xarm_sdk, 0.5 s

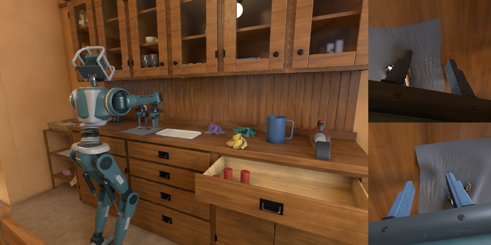R 562 -43 220, 0 0 -100, -96 -29 0, 53. L 554 117 220, 1 -1 -100, 95 -30 1, 56. Base. Camera -770 -1289 599, 80 56 -20, 57 -82 -3
right.set_servo_cartesian([561.9, -42.5, 220.2, 179.9, 0.2, -72.9])
right.set_gripper_position(407)
left.set_servo_cartesian([554.3, 116.5, 219.5, 179.5, 0.2, 72.5])
left.set_gripper_position(435)
base.move(0.0, 0.0, 0.0)

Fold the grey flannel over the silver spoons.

right.set_servo_cartesian([570.2, -51.3, 228.6, 179.9, 0.2, -52.1])
right.set_gripper_position(446)
left.set_servo_cartesian([561.4, 130.1, 228.5, 179.5, 0.2, 52.4])
left.set_gripper_position(451)
base.move(0.0, -0.2, 0.0)
